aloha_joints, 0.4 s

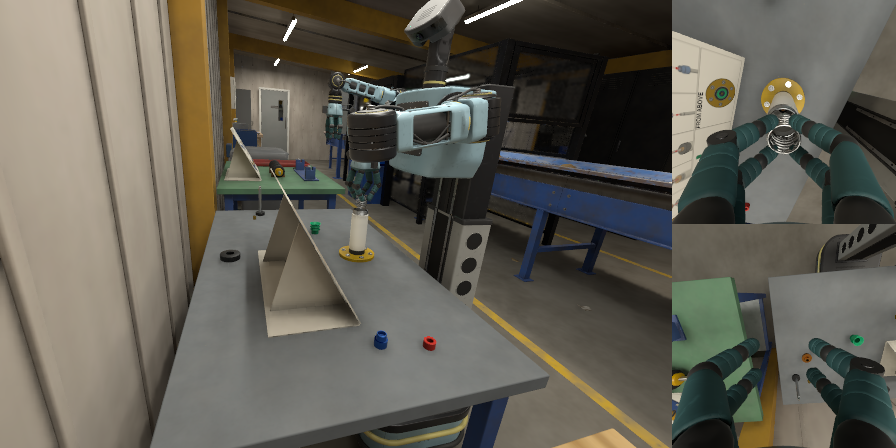R joints 69 131 -53 121 -68 100 88, 222 -504 351, 0 0 -100, 3 100 0, 50, tips 19 -33 131, 19 33 131, -19 33 131, -19 -33 131. L joints 79 18 -86 133 -99 95 -46, 239 -3 198, 0 -3 -100, -94 -34 1, 10, tips 19 12 130, 19 -13 131, -19 -13 130, -19 13 130. Torso joints 705. Base. Camera 549 858 401, -25 -92 -31, -97 24 6
[1.381, 0.314, -1.507, 2.320, -1.720, 1.666, -0.810, 0.09, 0.019, 0.012, 0.130, 0.019, -0.013, 0.131, -0.019, -0.013, 0.130, -0.019, 0.013, 0.130, 1.209, 2.281, -0.922, 2.111, -1.180, 1.753, 1.544, 0.45, 0.019, -0.033, 0.131, 0.019, 0.033, 0.131, -0.019, 0.033, 0.131, -0.019, -0.033, 0.131, 0.705, 0.000, 0.000, 0.000]

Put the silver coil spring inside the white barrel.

[1.369, 0.337, -1.512, 2.333, -1.739, 1.646, -0.820, 0.00, 0.018, 0.004, 0.127, 0.020, 0.001, 0.125, -0.017, 0.000, 0.124, -0.017, -0.001, 0.124, 1.209, 2.281, -0.922, 2.111, -1.180, 1.753, 1.545, 0.45, 0.019, -0.033, 0.131, 0.019, 0.034, 0.131, -0.019, 0.033, 0.131, -0.019, -0.033, 0.131, 0.705, 0.000, 0.000, 0.000]
